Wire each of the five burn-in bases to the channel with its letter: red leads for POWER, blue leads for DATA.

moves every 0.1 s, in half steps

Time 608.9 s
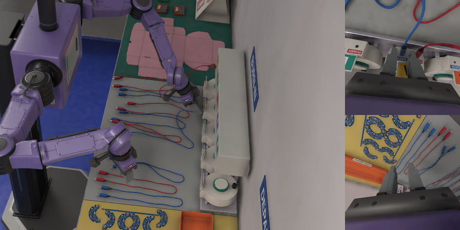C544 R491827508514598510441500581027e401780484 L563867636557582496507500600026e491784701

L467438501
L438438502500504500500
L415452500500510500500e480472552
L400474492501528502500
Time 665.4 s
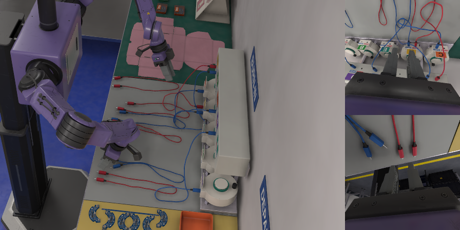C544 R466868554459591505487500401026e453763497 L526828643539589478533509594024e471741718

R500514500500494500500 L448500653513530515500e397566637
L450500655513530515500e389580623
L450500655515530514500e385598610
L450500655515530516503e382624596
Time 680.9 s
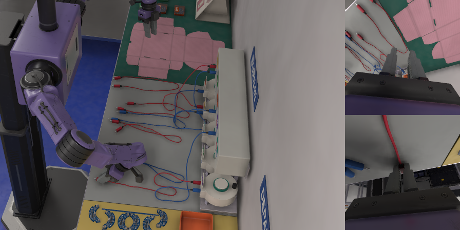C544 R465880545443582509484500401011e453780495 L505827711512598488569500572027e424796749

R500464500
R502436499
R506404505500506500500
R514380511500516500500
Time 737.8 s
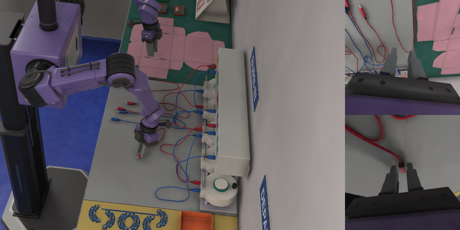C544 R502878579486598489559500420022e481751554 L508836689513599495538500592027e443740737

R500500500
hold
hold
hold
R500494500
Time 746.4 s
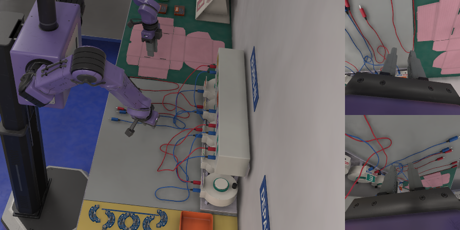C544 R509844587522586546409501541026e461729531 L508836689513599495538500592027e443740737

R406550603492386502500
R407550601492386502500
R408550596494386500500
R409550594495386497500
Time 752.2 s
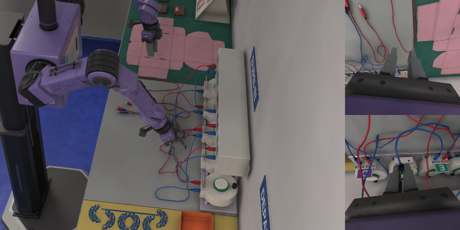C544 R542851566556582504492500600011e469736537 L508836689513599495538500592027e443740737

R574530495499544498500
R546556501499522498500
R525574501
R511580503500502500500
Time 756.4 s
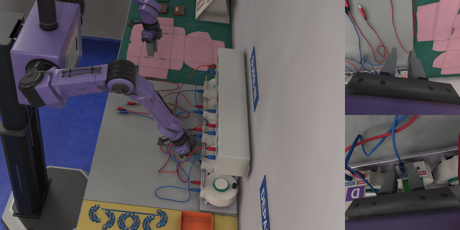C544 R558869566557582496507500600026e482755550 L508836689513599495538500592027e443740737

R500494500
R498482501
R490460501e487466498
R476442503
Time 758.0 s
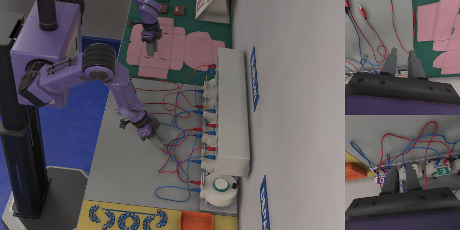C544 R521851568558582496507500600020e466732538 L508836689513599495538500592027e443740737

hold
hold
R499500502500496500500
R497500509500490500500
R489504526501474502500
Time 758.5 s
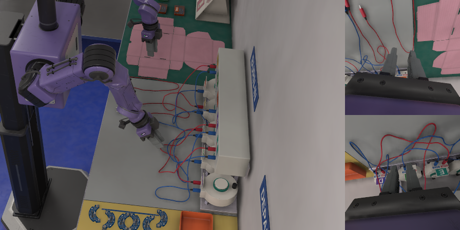C544 R520851569557582498504500600020e466732538 L508836689513599495538500592027e443740737

R482506543499454502500
R470512567499430504500
R461514585497412505500
R451516596498398507500
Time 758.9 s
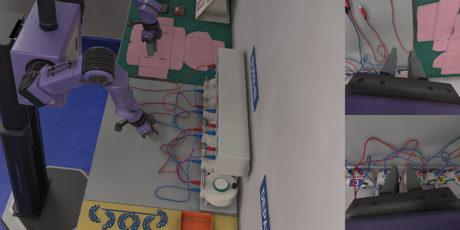C544 R515853580552583519465501594020e467733536 L508836689513599495538500592027e443740737

R447516601498392507503
R444518600498390507500
R442518599495390506503
R441518597495390504500
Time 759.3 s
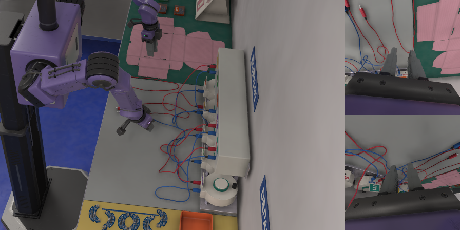C544 R506856597528586543416500554024e469736535 L508836688513599495538500592027e443740737

R441516595494390502500
R440516593494390502500
R441518591494388502500e535536554
R443518588494388502503
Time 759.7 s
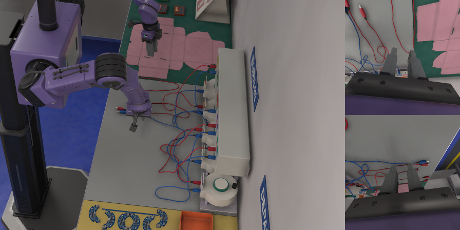C544 R496859613497588548400500492027e475742542 L508836689513599495538500592027e443740737

R442518586494390500500
R444516586495390497500
R444516584495392497500
R447516581495392497500
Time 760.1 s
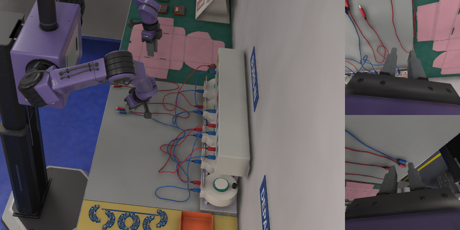C544 R488862626473589536420500440027e480749556 L508836689513599495538500592027e443740737

R450516576496392495500
R457514565496394495500
R464514553498400494500
R475518535499418496500e502554556
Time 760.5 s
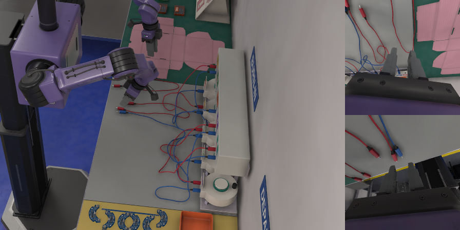C544 R480864638459591509477500403027e481758572 L508836689513599495538500592027e443740737

R484524517501438496500e507556531
R495526506501462498500e509550510
R500524500499480498500e507540502
R502516499e504524499
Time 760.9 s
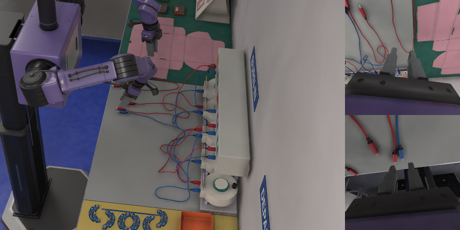C544 R479869640459591500500500400027e482767576 L508836688513599495538500592027e443740737

Re501510498
R500502500
hold
hold
R499504498501502504497
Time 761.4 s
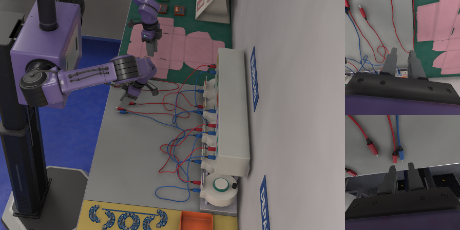C544 R479869640459591499500500400027e483768576 L508836689513599495538500592027e443740737

R501508498501502510491
R506522498502504520500
R508534498500506529500
R508544498500506529500
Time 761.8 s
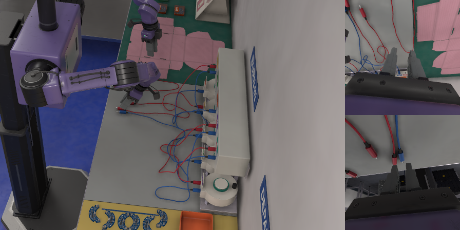C544 R479872639451587501498500400018e484775575 L508836689513599495538500592027e443740737

R506546498500504521500
R502536499
R500524500501500504500
R498512501
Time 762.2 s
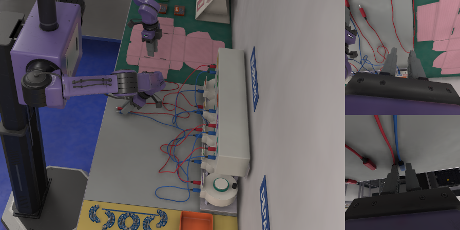C544 R480879639443582502497500400018e483784576 L508836689513599495538500592027e443740737

R500506500500500500482
hold
hold
hold
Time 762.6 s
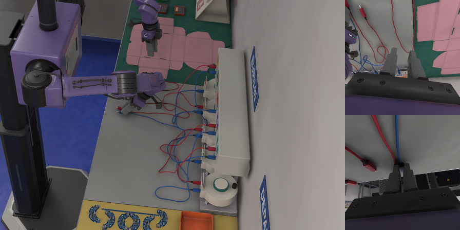C544 R480879639443582502496500400011e483785577 L508836689513599495538500592027e443740737

hold
R498500499e503520482
Re504542465
Re502562458
Re498572457
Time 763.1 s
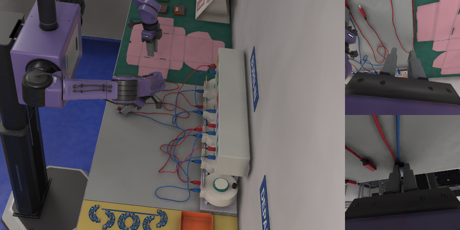C544 R480879639443582502497500400011e483790572 L508836689513599495538500592027e443740737

Re490576461
R500502500e483580465
Re477580473
R500500500e477568480
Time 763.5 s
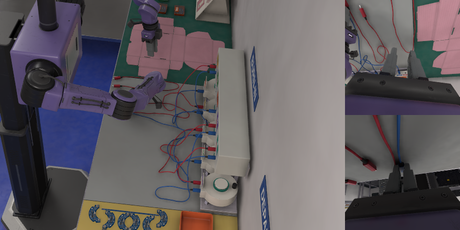C544 R480879639443582502497500400011e481803566 L508836689513599495538500592027e443740737

R500494500e486538488
R499476498e501502489
R500446500
R502414499500504500500
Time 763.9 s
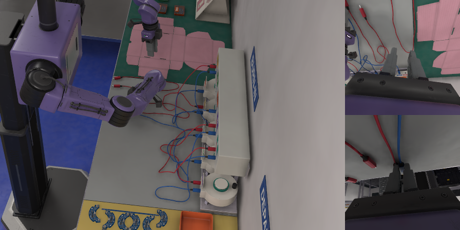C544 R480876639443582502496500400011e480806564 L508836689513599495538500592027e443740737

R510386499498514501500
R523376499496530501500e523432460
R543384498493552504500e516440449
R562404498491574505500
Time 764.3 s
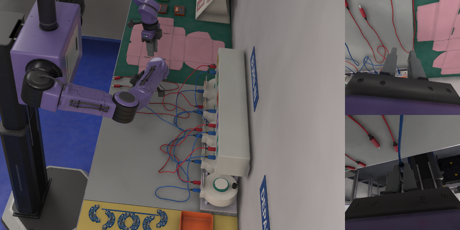C544 R483857639444582509482498402011e484795558 L508836689513599495538500592027e443740737

R580432497490594507500
R591452498488606508500
R597466496488612510500e496474432
R601470495491614511500
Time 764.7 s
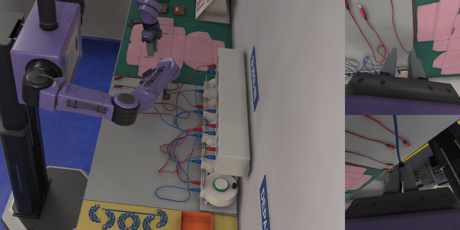C544 R498847639453582534431490428011e485788547 L508836689513599495538500592027e443740737

R601472495493614512500
R604472492496614514500e492464446
R604472492498614513500e493462454
R605472489500614515500e490458461 Le500498500
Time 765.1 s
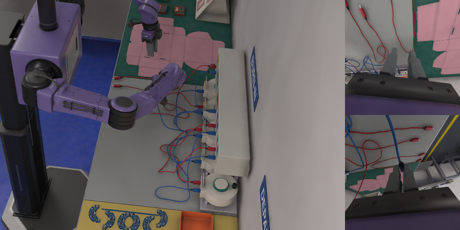C544 R515842638477580555403481487011e484783538 L508836689513599495538500592027e443741737

R605472487502614514500e491446469
R606470485505614515500e494434485
R606472483506614513500e495418504
R607470483510614512500e495404525
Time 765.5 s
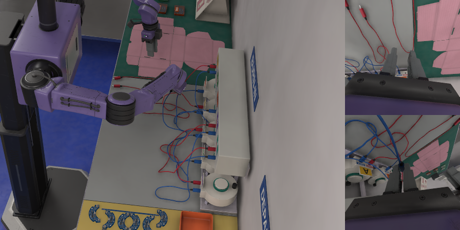C544 R533837635510579561417473549011e483773534 L508836688513599495538500592027e443740737

R605472481511614509500e491382555
R599474481513614509500e485370590
R588476480512612507500e472362629
R577478479512602505500
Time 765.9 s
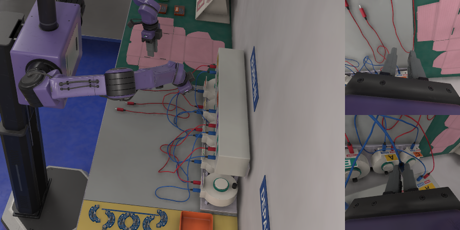C544 R550833632542577549466464587011e481753546 L508836688513599495538500592027e443740737

R565482481509584502500e463420636
R556488483506562498500e474460602
R540494488504538499500e488490558
R529498491502520499500e498504528
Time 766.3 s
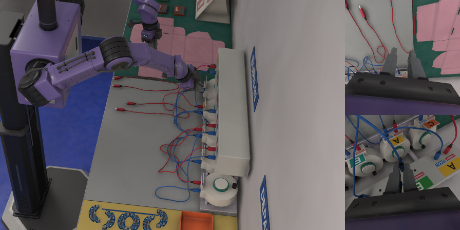C544 R559831630558575531503459591011e476743565 L508836689513599495538500592027e443740737

Re502506508
hold
hold
hold
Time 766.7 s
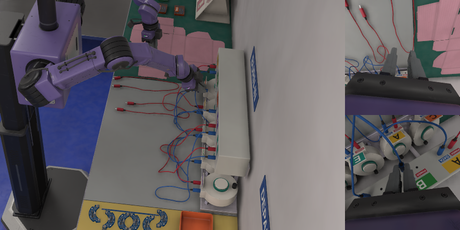C544 R561831629559575530506459591011e477744566 L508836689513599495538500592027e443740737

hold
R509500502
R517500501
R523500501
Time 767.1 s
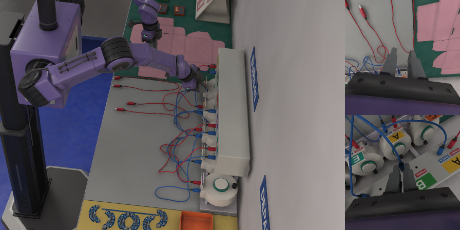C544 R562831629559575530506459591011e477745565 L508836689513599495538500592027e443740737

R523500499
R521500500
R518500499
R522500498499502498500
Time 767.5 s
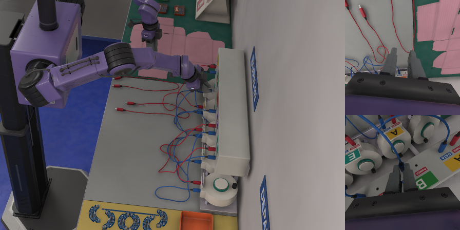C544 R566831629559575530506459591011e479749564 L508836689513599495538500592027e443740737

R526500496
R530500497
R536498494
R536500494500502494500
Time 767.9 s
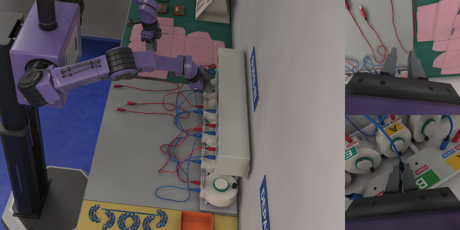C544 R569831629559576529507460591011e481752563 L507835689513599495538500592027e443740737

R539500490500504487500
hold
R531502493500504494500
hold
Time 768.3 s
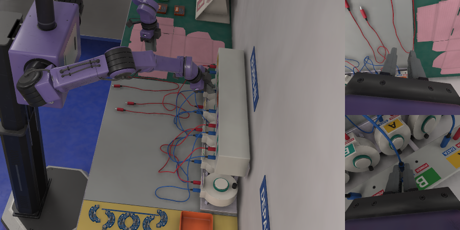C544 R570831629561574529506459591011e481753564 L507835689513599495538500592027e443740737

hold
hold
hold
hold
R516500497499502498500e500502500
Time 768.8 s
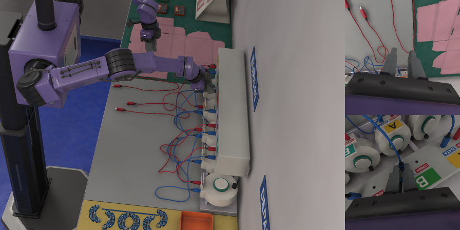C544 R570831629560574530506459591011e481753564 L507835689513599495538500592027e443740737

R504500499500500500500
R502500499
R502500499500500500510
R502500499499502498509
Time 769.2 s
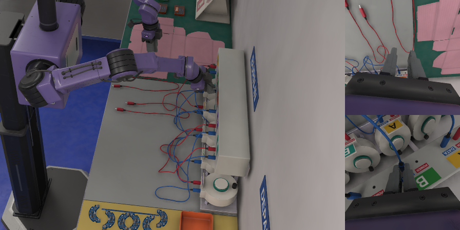C544 R570831629559575530506459591017e481753563 L508836689513599495538500592027e443740737

hold
hold
R498498501500500500500
R492498500
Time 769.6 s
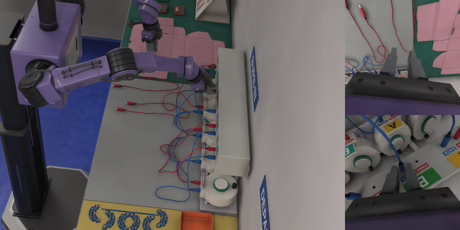C544 R570831629560574529506459591020e481752564 L508836689513599495538500592027e443740737

R484494501
R461490503498496501500
R439488506498492501500
R424494510496476501500e482456476
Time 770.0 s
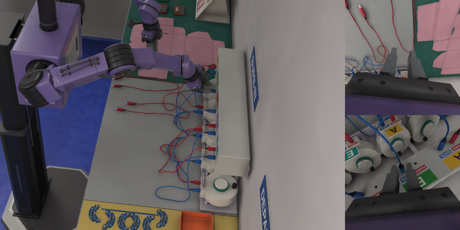C544 R565830630559575530505460591020e478747564 L508836689513599495538500592027e443740737

R419508514494460502500e497484447
R412524520491434505500
R405538524489416503500
R397544525486400502500
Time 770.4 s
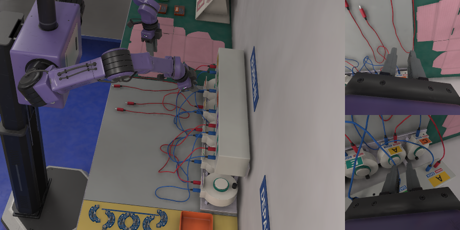C544 R551832633547577543477464590020e480748552 L508836689513599495538500592027e443740737

R390546524485394500503
R386546524484390496500e519624423
R384546524486388496500
R385548522488388493500
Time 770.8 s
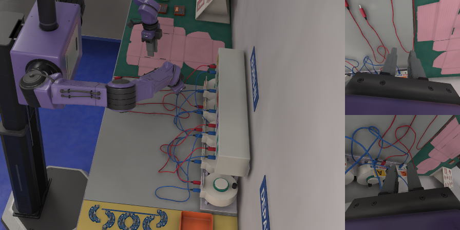C544 R532840637517582555427472563023e483767538 L508836689513599495538500592027e443740737

R387548519489388491503
R386548517491390490500e508568514
R386548515492390488500e509562529
R388548515494392487500e506556536 Le500498500
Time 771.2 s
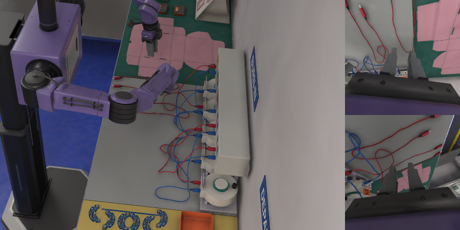C544 R515847640490585552403479515026e484779540 L508836689513599495538500592027e443741737

R389548514495392485500e507544546
R393546511497392484500e504542549
R393548511500392485500
R397544510504392484500
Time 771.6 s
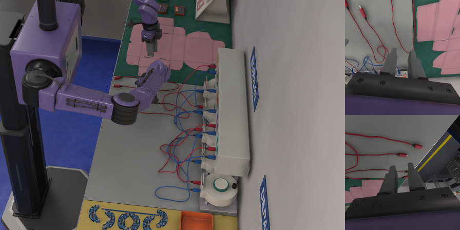C544 R497855642469588536412487455026e485786547 L508836689513599495538500592027e443740737

R401546511506394486500e500532556
R414538507506396486500e498532555
R431534506507404489500e495532554
R453530504508420491500e494528543
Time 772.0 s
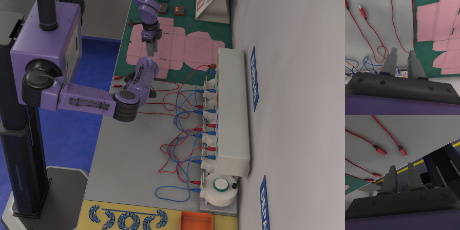C544 R480863643460591514460496408026e485792556 L508836689513599495538500592027e443740737

R471534500507440494500
R487532500505464496500
R496524499501482498500
R499514498
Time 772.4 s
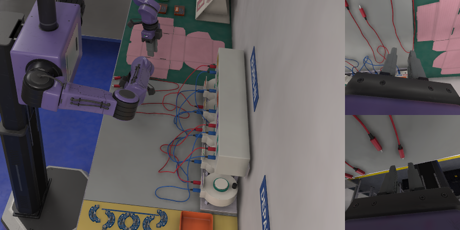C544 R476868644460591505487500401026e484796561 L508836689513599495538500592027e443740737

R501508498500498500500
hold
hold
hold
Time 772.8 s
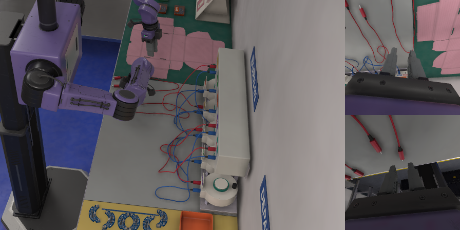C544 R476870643459591505488500401026e484796561 L508836689513599495538500592027e443740737

R500500500501500502500
R500504500502500506497
R502512499502502514500
R504522499502502520500
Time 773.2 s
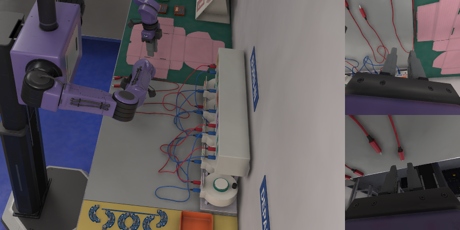C544 R476871643455589506487500401023e484797561 L508836689513599495538500592027e443740737

R508534498503502524500
R506542498503500524500
R504542499503500518500
R502536499501500510500
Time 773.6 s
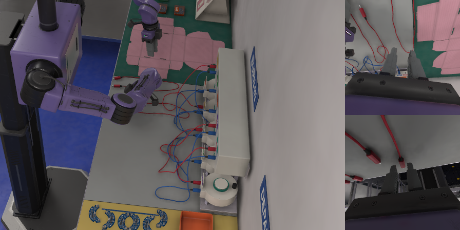C544 R477876643445583507487500401023e481804564 L508836689513599495538500592027e443740737

R502526499
R500516500
R500508500500500500500
R500502500500500500477
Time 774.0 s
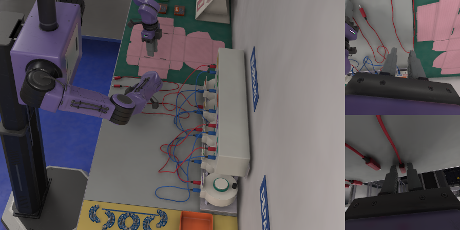C544 R477880643443582507487500401023e480806566 L508836689513599495538500592027e443740737

hold
hold
hold
R500498500e497506497
R500492500
